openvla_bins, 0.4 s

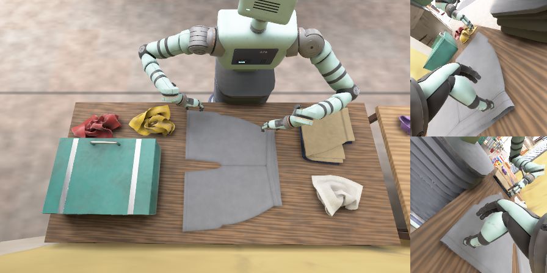R -60 -149 1170, 1 32 95, 100 0 -1, 56, tips 12 5 105, 18 74 105, 3 74 105. L 332 -39 1127, 1 32 95, 100 0 -1, 56, tips 12 -5 105, 18 -74 105, 4 -74 105. Base. Camera 1135, -1 -33 -94

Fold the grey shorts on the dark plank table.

128 135 149 127 128 128 180 128 128 128 128 128 128 128 128 128 128 135 149 126 128 128 180 128 128 128 128 128 128 128 128 128 128 128 128
